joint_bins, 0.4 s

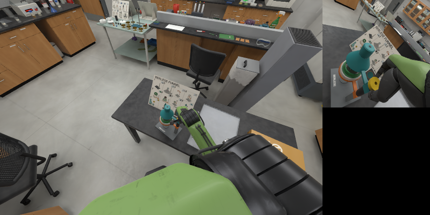R joints -13 19 130 -83 26, 392 -258 268, -2 -7 -100, 96 -29 0, 23, tips 15 20 124, 15 73 125, 6 43 74, -10 41 66. Torso joints 906. Base. Camera 117 -26 890, 53 -20 -83, -35 -94 0

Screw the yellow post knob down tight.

126 123 129 136 69 61 128 128 128 128 128 128 128 128 128 128 128 128 128 128 128 128
